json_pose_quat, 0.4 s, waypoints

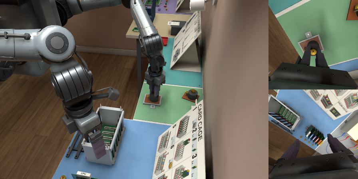R 415 -402 329, 4 0 -100, 76 -65 3, 94. L 524 122 62, 0 0 -100, 85 -53 0, 21. Base. Camera 625 -726 825, -18 73 -66, 98 21 -3
{"right": {"position": [0.415, -0.402, 0.329], "rotation": [0.007, 0.908, 0.419, 0.019], "gripper": 0.094}, "left": {"position": [0.524, 0.122, 0.062], "rotation": [0.001, -0.874, -0.485, -0.001], "gripper": 0.021}, "base": [0.000, 0.000, 0.000]}

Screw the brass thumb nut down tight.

{"right": {"position": [0.415, -0.402, 0.330]}, "left": {"rotation": [0.000, -0.998, -0.069, -0.001], "gripper": 0.015}}
